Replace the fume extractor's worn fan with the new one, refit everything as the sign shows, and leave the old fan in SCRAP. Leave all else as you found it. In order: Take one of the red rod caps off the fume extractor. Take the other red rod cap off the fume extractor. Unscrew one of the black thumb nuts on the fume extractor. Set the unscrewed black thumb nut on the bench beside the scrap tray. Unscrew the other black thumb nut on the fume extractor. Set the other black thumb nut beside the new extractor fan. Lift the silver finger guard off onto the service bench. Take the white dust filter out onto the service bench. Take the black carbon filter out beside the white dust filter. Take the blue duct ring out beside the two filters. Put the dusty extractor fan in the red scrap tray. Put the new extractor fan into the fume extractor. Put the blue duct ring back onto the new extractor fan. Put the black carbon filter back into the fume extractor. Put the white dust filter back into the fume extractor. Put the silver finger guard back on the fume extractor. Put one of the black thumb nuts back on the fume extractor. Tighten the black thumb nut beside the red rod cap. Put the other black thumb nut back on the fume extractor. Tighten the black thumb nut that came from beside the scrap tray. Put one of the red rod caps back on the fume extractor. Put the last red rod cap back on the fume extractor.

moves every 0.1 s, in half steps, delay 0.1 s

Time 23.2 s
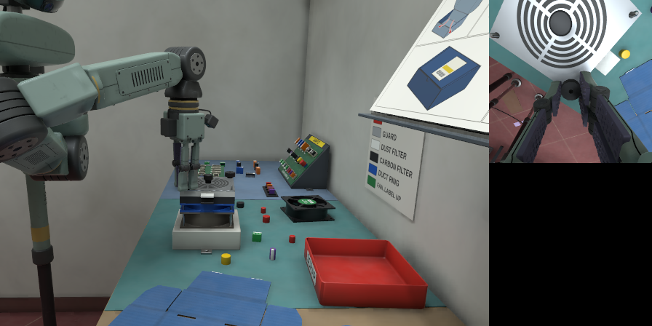C512 R469555449500600500573500431023e416518380

R502500499500392500500e499500498
R502500499500394500500e502504499
R502500499502394499500e497500500
R502500499502394499500e496498501
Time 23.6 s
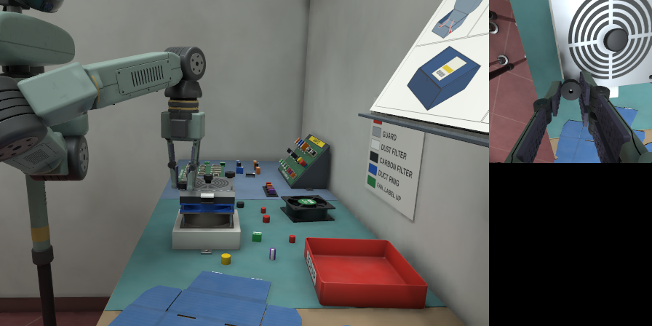C512 R469555449500600500600500503023e416517380

R502500499500396500500e500500500
R502500499500394500500e502504499
R500500500500392500500e499500498
R501500502500394500500e497496500
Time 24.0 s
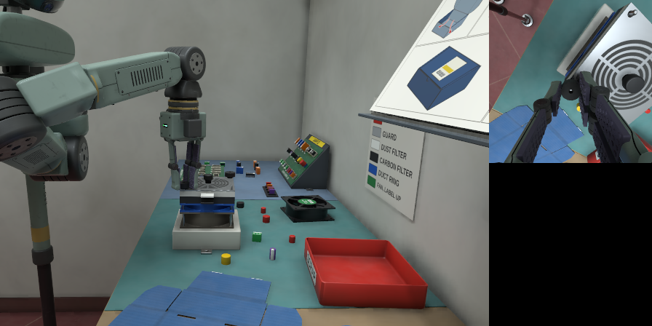C512 R469555449500600500569500572023e416517380

R501500502500394500500e499500498
R501500502500392500500e502502499
R500500500500394500500e503506498
R500500500500392500500e513518498
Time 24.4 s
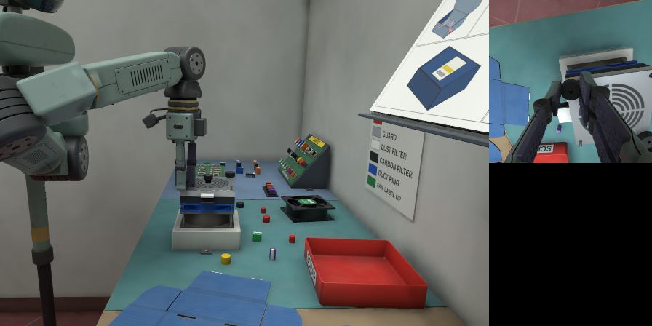C512 R469555449500600500499500600023e416517380

R500500500500402500500e524536495
R501500502500436500500
R500500500500476500500
hold
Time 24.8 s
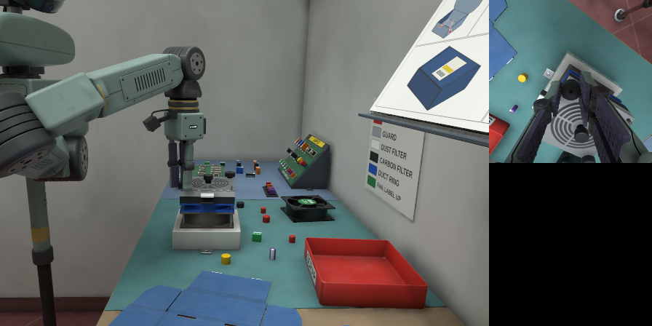C512 R469555449500600500439500579023e420522379

hold
R500500500500546500510e480470502
R498500501500590500509
R500500500500612500500e452430515
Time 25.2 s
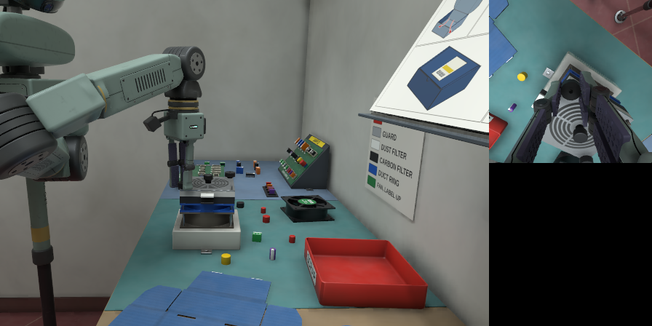C512 R469555449500600500446500584024e419521379

R500500500500610500500e465450513
R500500500502610499500e480476507
R500500500502612499500e490490503
R500500500500610500500e498498501
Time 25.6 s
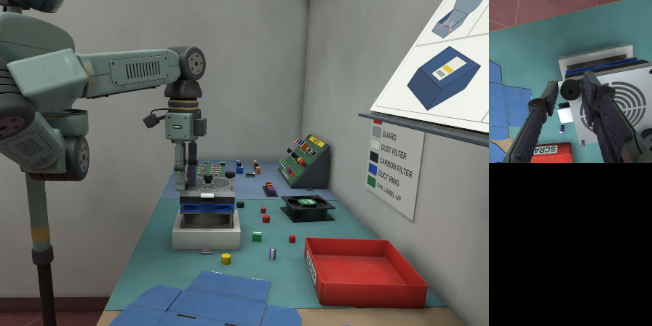C512 R469555449500600500524500597032e411510382

R500500500500608500500e503502500
R501500502500612500500e500498500
R500500500500612500500e500502497
R500500500500610500500e500504497
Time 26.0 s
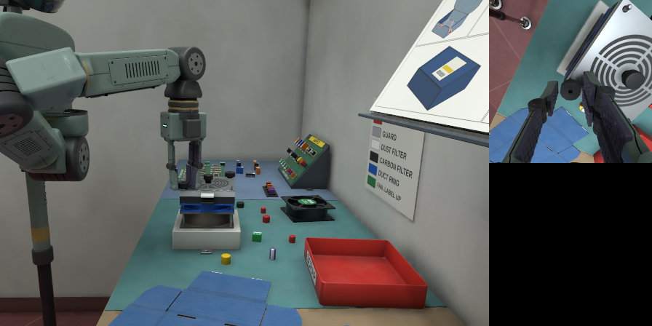C512 R469555449500600500586500550032e411510382

R500500500500610500500e500504497
R500500500500612500500e500500500
R500500500500610500500e497498500
R500500500500612500500e496496501
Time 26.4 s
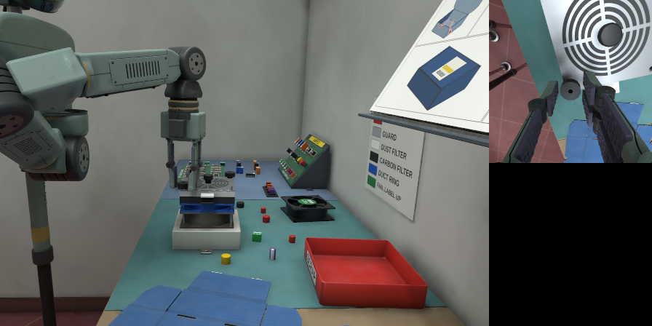C512 R469555449500600500596500474032e411510382

R500500500500612500500e497498500
R500500500500612500500e499500498
R500500500500612500500e505508497
R500500500500610500500e502504499
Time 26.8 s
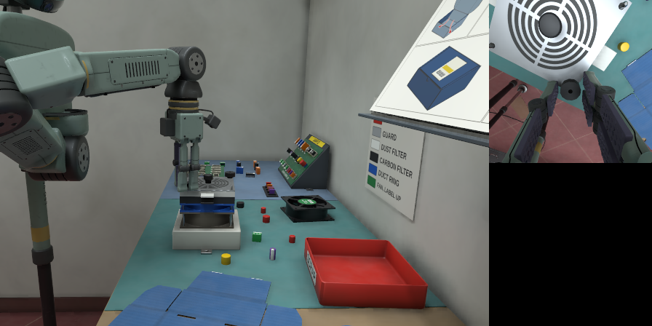C512 R469555449500600500547500412032e411510382

R500500500500612500500e498498501
R500500500500610500500e498498501
R500500500500610500500e500500500
R500500500500610500500e498498501
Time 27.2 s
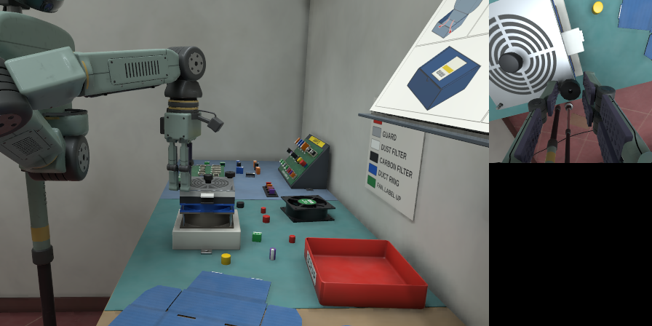C512 R469555449500600500468500405032e411510382

R500500500500610500500e501500502
R500500500500610500500e503502500
R500500500500610500500e504504499
R500500500500612500500e498496501
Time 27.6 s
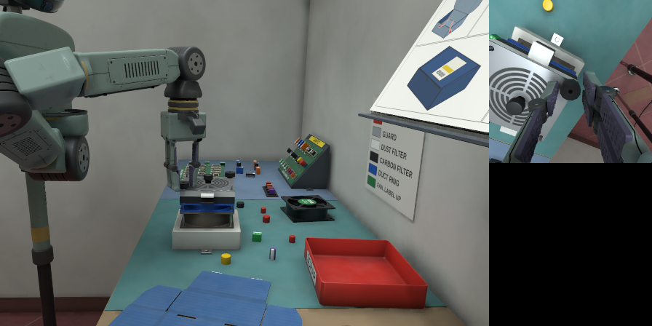C512 R469555449500600500410500456032e411510382

R500500500500594500485e498496501
R500500500500522500500
R500500500500438500500e535550487
R500500500500396500500e533550488
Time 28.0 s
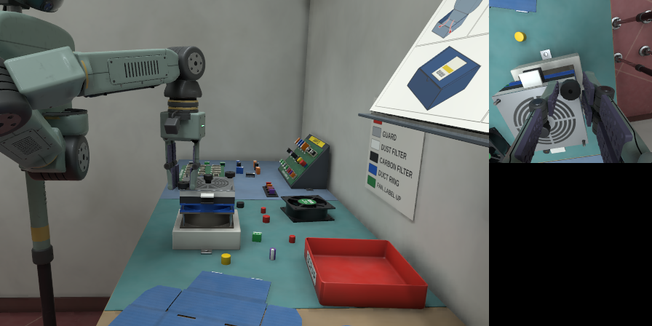C512 R469555449500600500401500511028e411511381

R498500501498388501500e521526495
R498500501500388500500e509510499
R498500501500388500492e500500500
R497500500500386500500e494494502
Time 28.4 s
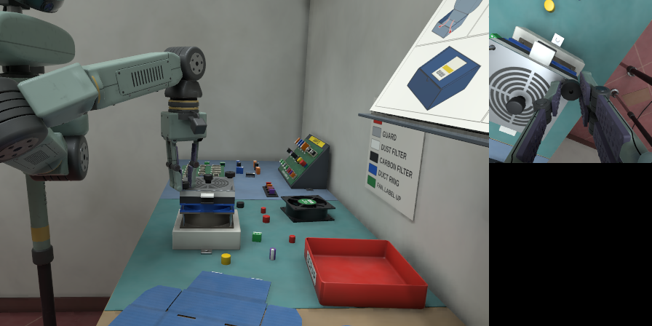C512 R469555449500600500422500438023e416518380

R499500498500386500500e494494502
R499500498500388500500e500502500
R499500498500386500500e503504500
R499500498500388500500e500500500
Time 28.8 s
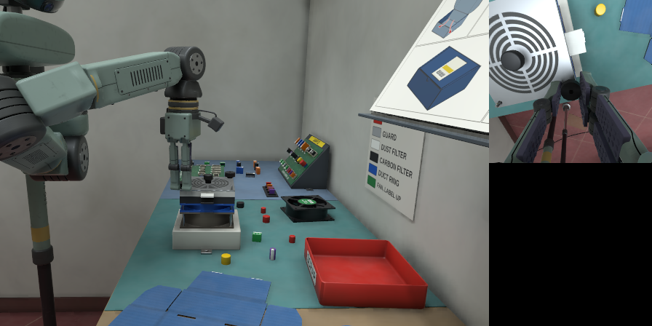C512 R469555449500600500492500400023e416517380

R499500498500388500500e498498501
R499500498500388500500e503502500
R500500497500388500500e504506499
R500500497500388500500e500500500
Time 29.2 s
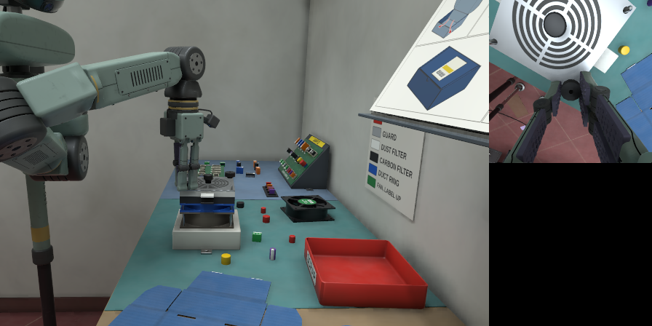C512 R469555449500600500568500426023e416518380

R502500499500388500500e495490503
R502500499500386500500e494490502
R502500499500386500500e500500500
R502500499499386498500e504506499
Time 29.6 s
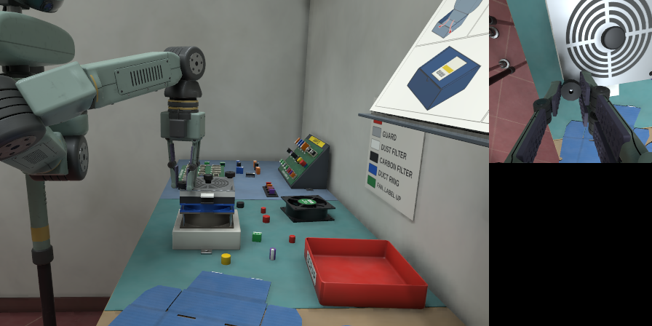C512 R469555449500600500600500498023e416517380

R502500499499390498500e500502500
R502500499500390500500e498496501
R502500499500390500500e502502499
R503500500500390500500e506506498
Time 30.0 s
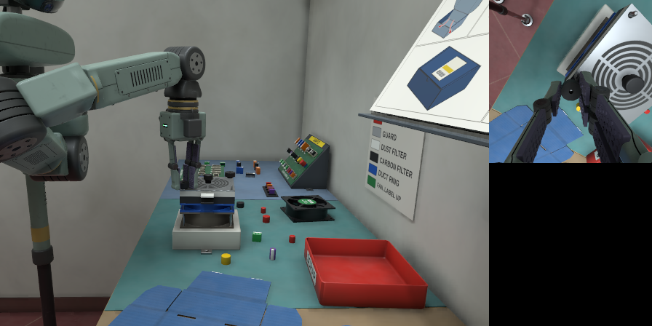C512 R469555449500600500569500573023e416517380

R503500500500388500500e500500500
R501500502500386500500e494490502
R501500502500388500500e508512497
R501500502500386500500e517522496
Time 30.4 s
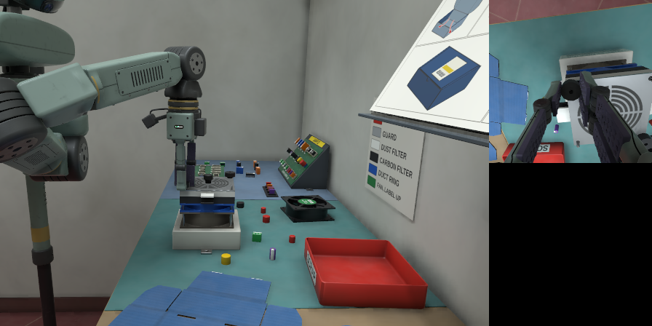C512 R469555449500600500495500600023e416517380

R501500502500394500500e519526496
R501500502500434500500
R501502502500472500500
hold
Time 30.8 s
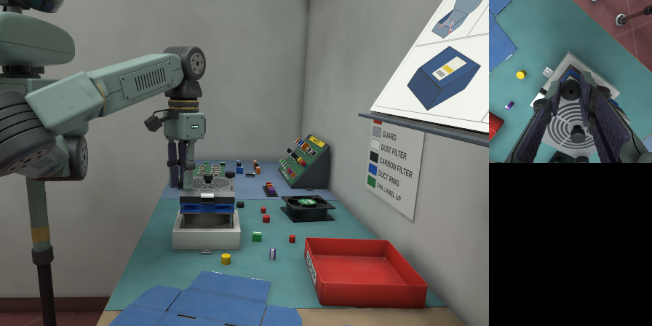C512 R469554449500600500433500574023e420522379

hold
R498500501502548499510e473468504
R498500501502592499509
R500500503500612500500e452428515
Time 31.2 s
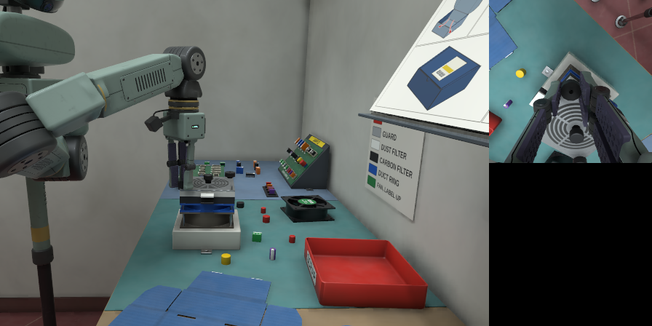C512 R469555449500600500440500580024e418520380

R500500500500612500500e466446514
R502500499500612500500e488484504
R500500500500614500500e497500500
R500500500500614500500e497498500
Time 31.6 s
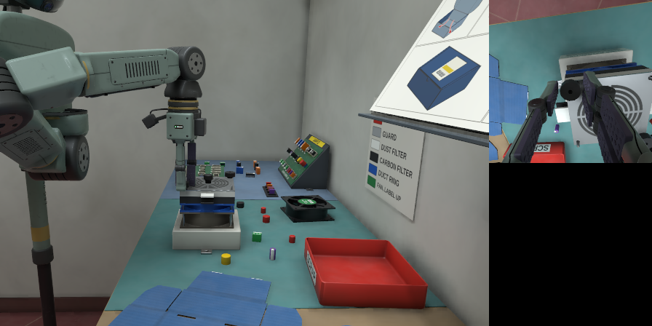C512 R469555449500600500516500599032e411510382

R500500500500610500500e497498500
R500500500500612500500e499500498
R500500500500612500500e503506498
R500500500500610500500e499502498
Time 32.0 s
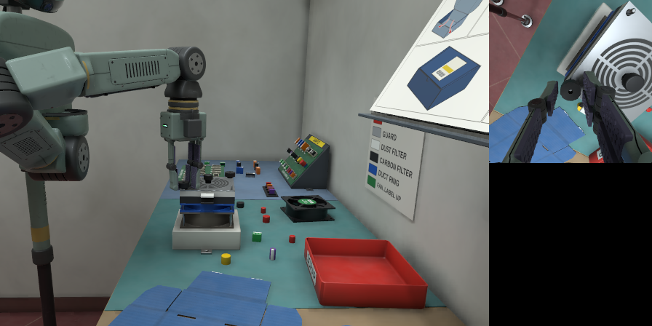C512 R469555449500600500584500555032e411510382

R500500500500614500500e497498500
R500500500500614500500e497500500
R500500500500614500500e499500498
R500500500500612500500e503506498
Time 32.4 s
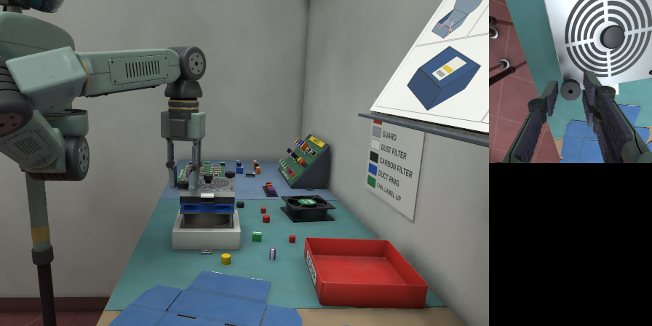C512 R469555449500600500597500477032e411510382

R500500500500612500500e502502499
R500500500500612500500e498498501
R500500500500612500500e498498501
R500500500500614500500e500500500
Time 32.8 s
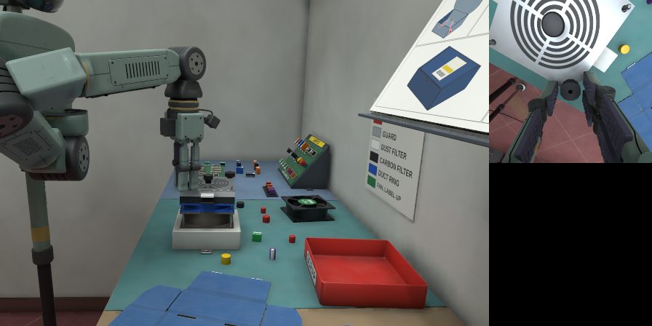C512 R469555449500600500550500414032e411510382

R500500500500612500500e503506498
R500500500500610500500e502504499
R500500500500614500500e497496502
R500500500500614500500e498498501
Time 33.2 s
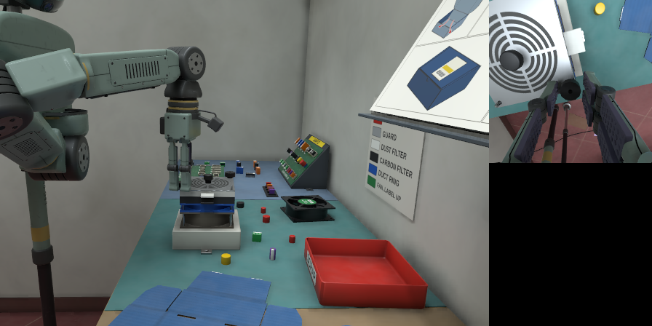C512 R469555449500600500472500404032e411511382

R500500500500614500500e501498502
R500500500500612500500e506506498
R500500500500614500500e503502500
R500500500500614500500e500496503
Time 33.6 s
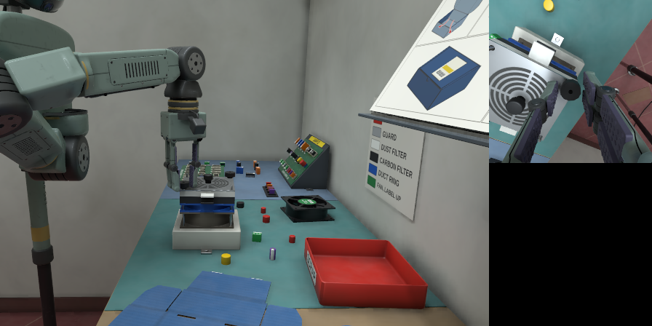C512 R469555449500600500410500456032e411510382

R500500500500598500485e495492503
R500500500500520500500
R500500500500438500500e535550487
R500500500500398500500e535552487
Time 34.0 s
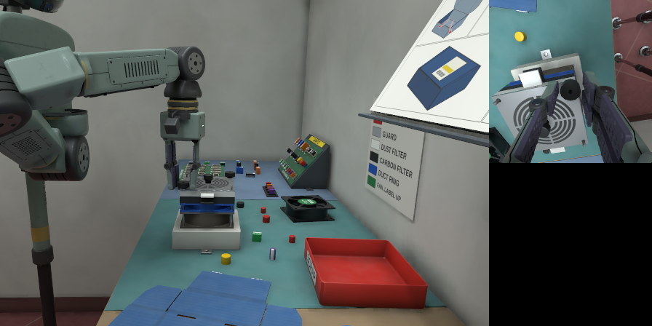C512 R469555449500600500401500510029e411511382

R498500501500388500500e521528495
R498500501498386501500e504502499
R498500501498386501492e498494501
R500500500500386500500e496496501
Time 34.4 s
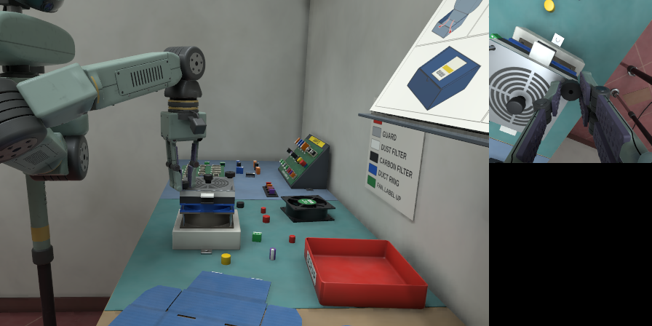C512 R469555449500600500422500438024e416517380

R499500498500386500500e497500500
R499500498500388500500e500502500
R499500498500386500500e504508499
R499500498500388500500e500502500
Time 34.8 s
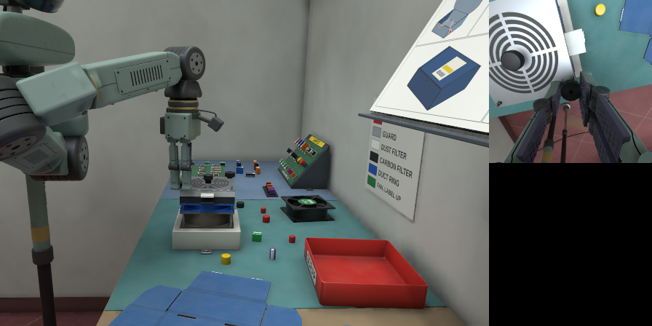C512 R469555449500600500492500400023e416517380

R499500498500388500500e498498501
R499500498500388500500e503502500
R499500498500386500500e498498501
R499500498500386500500e498498501
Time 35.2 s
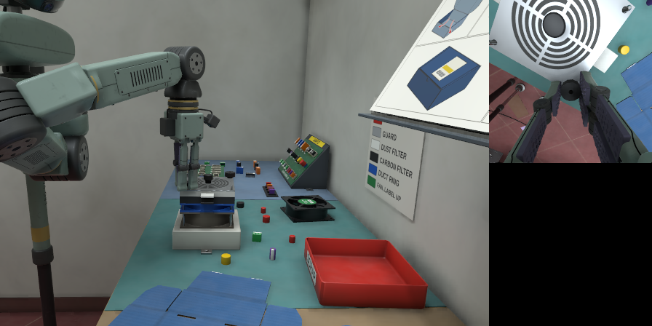C512 R469555449500600500567500426023e416518380

R502500499500388500500e497494502
R502500499500390500500e498496501
R502500499500390500500e503502500
R502500499500388500500e507506500
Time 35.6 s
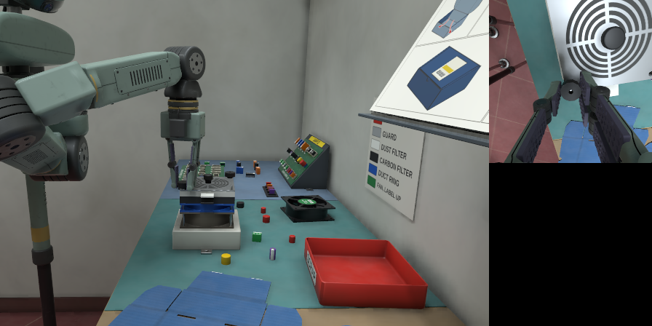C512 R469554449500600500600500499023e416517380

R502502499499388498500e502502499
R502502499499386498500e500500500
R502502499500386500500e503502500
R502502499500388500500e498498501
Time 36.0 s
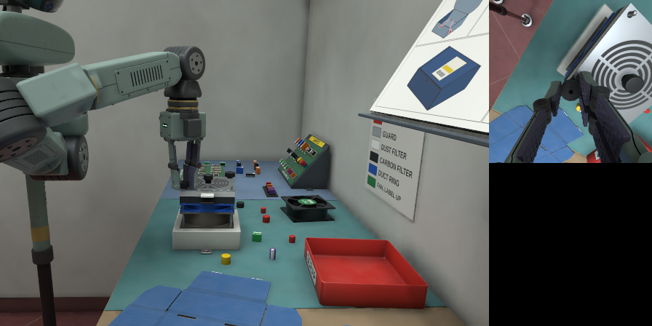C512 R469554449500600500569500572023e416518380

R501502502500388500500e498496501
R501502502500386500500e497492502
R501502502500388500500e512516496
R501502502500390500500e511518495
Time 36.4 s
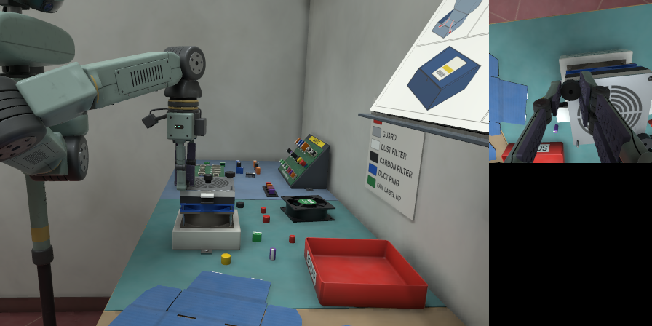C512 R469554449500600500494500600023e416517380

R501502502500396500500e520526498
R501502502500430500500
hold
hold
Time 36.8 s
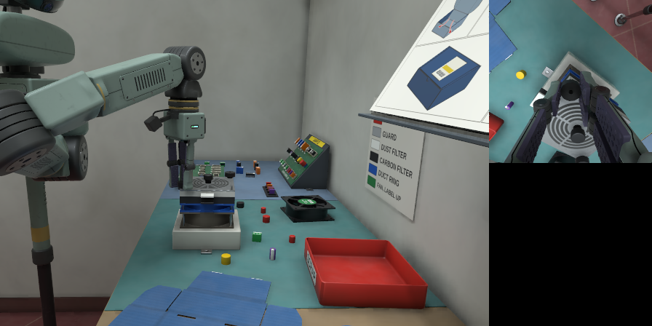C512 R469554449500600500432500574023e420522379

hold
R500502500500546500510e478470503
R500502500500592500509
R498500501499614498500e449428514
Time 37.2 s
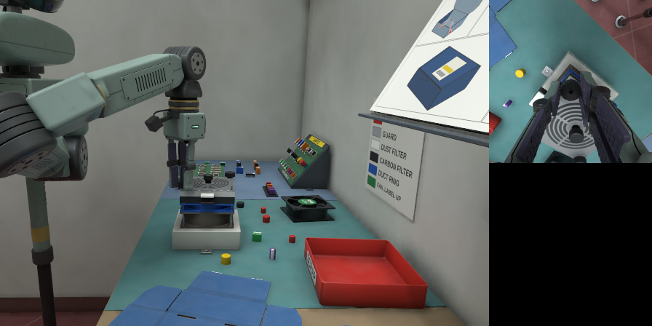C512 R469555449500600500439500579026e418520380

R498498501502610499500e462450512
R500498500502610499500e479474508
R502500499500612500500e498498501
R500500500500614500500e503502500
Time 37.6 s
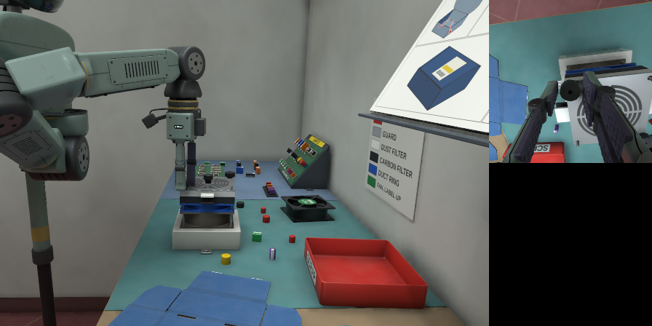C512 R469554449500600500516500599032e411510382

R500500500500614500500e503504498
R500500500500612500500e502502499
R500502500500614500500e497496502
R500500500500610500500e498498501
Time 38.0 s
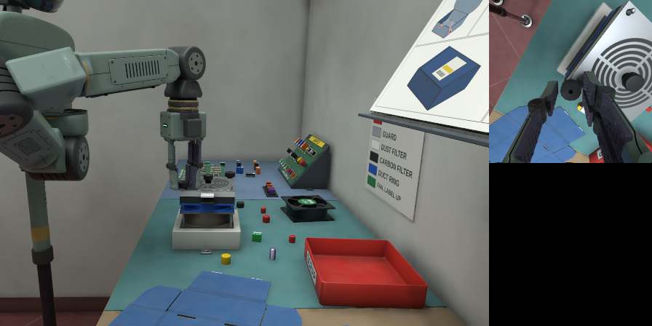C512 R469555449500600500584500555032e411510382

R500500500500610500500e502502499
R500500500500612500500e503506498
R500500500500614500500e502504499
R500500500500612500500e496496501
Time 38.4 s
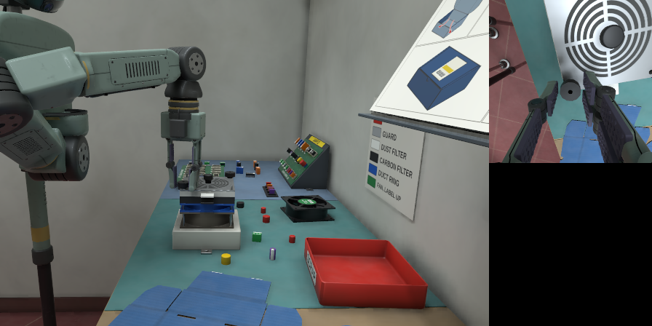C512 R469555449500600500597500477032e411510382

R500500500500610500500e499500498
R500500500500612500500e502502499
R500500500500614500500e502504499
R500500500500614500500e500502500
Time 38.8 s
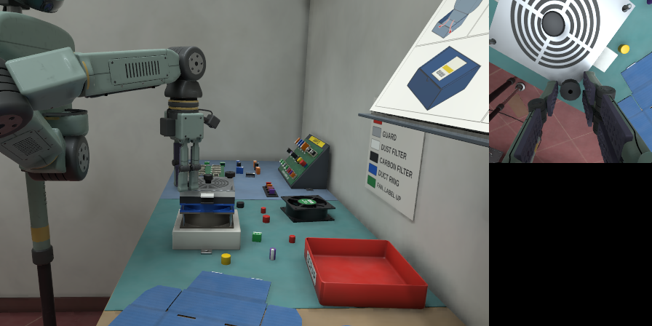C512 R469555449500600500550500414032e411510382

R500500500500612500500e497496502
R500500500500612500500e500500500
R500500500500614500500e502502499
R500500500500612500500e504504499
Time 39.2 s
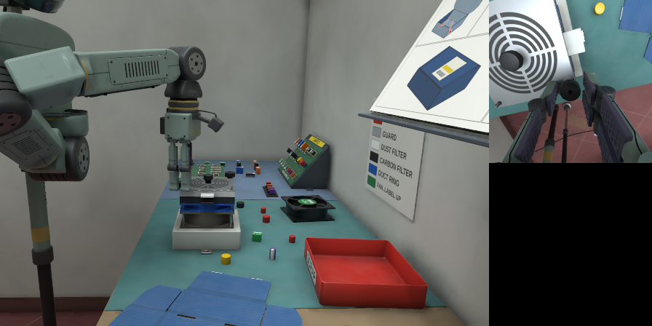C512 R469555449500600500471500404032e411510382

R500500500500612500500e503502500
R500500500500612500500e497494502
R500500500500610500500e501498502
R500500500500614500500e503502500
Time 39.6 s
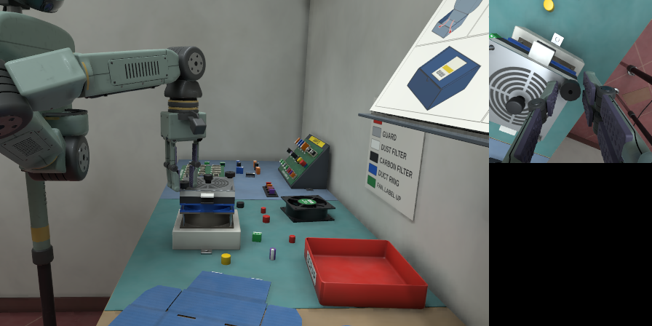C512 R469555449500600500411500455032e411510382

R500500500500598500485e503502500
R500500500500524500500
R500500500500440500500
R500500500500396500500e529540492
